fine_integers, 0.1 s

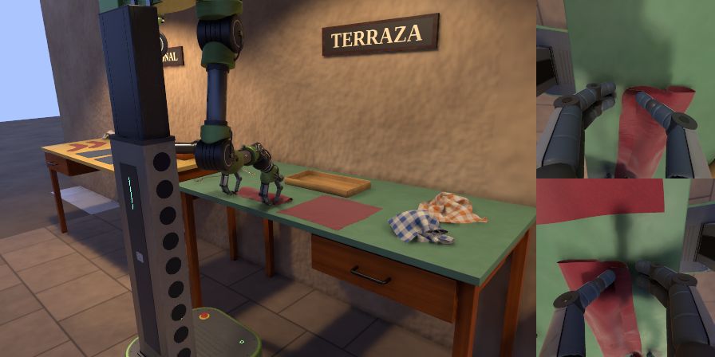R 378 -120 824, 8 -1 -100, -100 3 -8, 27, tips 0 -23 145, 12 21 147, -12 22 147. L 370 135 823, 8 0 -100, 100 3 8, 27, tips 0 23 145, 12 -22 147, -12 -22 147. Base. Camera -744 -1258 1355, 67 69 -26, 71 -70 -4
37848,-11987,82371,-21418,22171,-963,2744,0,-2298,14541,1151,2145,14672,-1152,2169,14696,36967,13454,82275,21409,22159,928,2715,0,2254,14546,1151,-2179,14678,-1152,-2161,14668,0,0,0

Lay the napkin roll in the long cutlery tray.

37599,-11985,83330,-21468,22222,-864,6484,0,-4298,14541,1152,4245,14672,-1151,4269,14696,36718,13456,83334,21458,22210,829,6525,0,4354,14546,1151,-4280,14678,-1152,-4261,14668,3,2,-2
